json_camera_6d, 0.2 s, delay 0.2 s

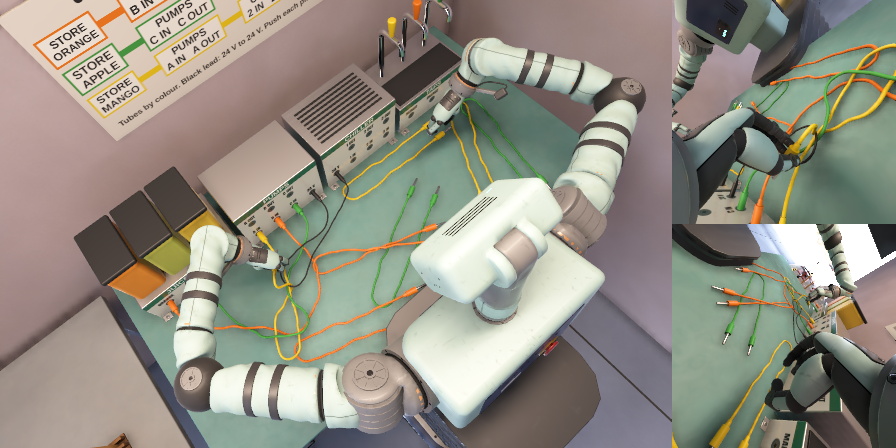R 259 -240 1115, 2 31 95, -77 61 -18, 13, tips 15 22 91, 14 57 92, 5 37 62. L -149 107 1088, 12 29 95, -99 -2 13, 9, tips 13 -27 105, 17 -49 105, 3 -49 106. Base. Camera 1104, -10 -39 -92
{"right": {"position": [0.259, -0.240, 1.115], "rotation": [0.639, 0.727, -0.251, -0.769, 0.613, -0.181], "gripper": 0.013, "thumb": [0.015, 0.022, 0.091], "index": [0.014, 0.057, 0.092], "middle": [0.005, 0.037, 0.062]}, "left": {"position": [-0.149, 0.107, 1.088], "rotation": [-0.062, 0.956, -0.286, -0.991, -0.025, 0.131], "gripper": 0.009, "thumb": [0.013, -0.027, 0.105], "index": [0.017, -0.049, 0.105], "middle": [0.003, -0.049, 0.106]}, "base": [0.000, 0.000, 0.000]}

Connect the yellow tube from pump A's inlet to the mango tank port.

{"right": {"position": [0.259, -0.240, 1.115], "rotation": [0.638, 0.727, -0.251, -0.769, 0.612, -0.182], "gripper": 0.013, "thumb": [0.014, 0.022, 0.091], "index": [0.014, 0.058, 0.092], "middle": [0.005, 0.037, 0.062]}, "left": {"position": [-0.184, 0.112, 1.092], "rotation": [0.227, 0.934, -0.276, -0.971, 0.240, 0.014], "gripper": 0.000, "thumb": [0.014, -0.048, 0.097], "index": [0.017, -0.036, 0.100], "middle": [0.003, -0.040, 0.102]}, "base": [0.000, 0.000, 0.000]}
